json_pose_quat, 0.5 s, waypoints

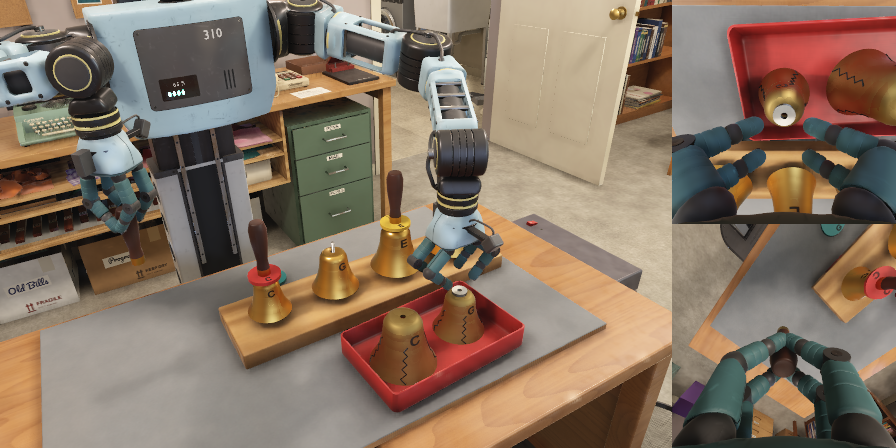R 355 -197 249, 0 0 -100, 73 69 0, 0, tips 20 -3 129, 19 6 130, -19 4 130, -19 -5 130. L 574 240 98, 0 0 -100, -1 -100 0, 34, tips 19 25 111, 19 -26 112, -19 -26 112, -19 26 112. Base. Camera 1104 -212 599, -79 37 -49, 46 88 -6
{"right": {"position": [0.355, -0.197, 0.249], "rotation": [0.001, -0.396, -0.918, 0.002], "gripper": 0.000, "thumb": [0.020, -0.003, 0.129], "index": [0.019, 0.006, 0.130], "middle": [-0.019, 0.004, 0.130], "ring": [-0.019, -0.005, 0.130]}, "left": {"position": [0.574, 0.240, 0.098], "rotation": [0.001, 1.000, -0.003, -0.002], "gripper": 0.034, "thumb": [0.019, 0.025, 0.111], "index": [0.019, -0.026, 0.112], "middle": [-0.019, -0.026, 0.112], "ring": [-0.019, 0.026, 0.112]}, "base": [0.000, 0.000, 0.000]}

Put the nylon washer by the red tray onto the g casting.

{"right": {"position": [0.355, -0.198, 0.249], "rotation": [0.001, -0.395, -0.919, 0.001], "thumb": [0.019, 0.026, 0.107], "index": [0.019, -0.036, 0.091], "middle": [-0.019, -0.037, 0.091], "ring": [-0.019, 0.037, 0.091]}, "left": {"position": [0.574, 0.240, 0.082], "rotation": [0.000, 1.000, -0.003, -0.001], "gripper": 0.027, "thumb": [0.019, 0.022, 0.109], "index": [0.019, -0.021, 0.109], "middle": [-0.019, -0.021, 0.109], "ring": [-0.019, 0.021, 0.109]}}
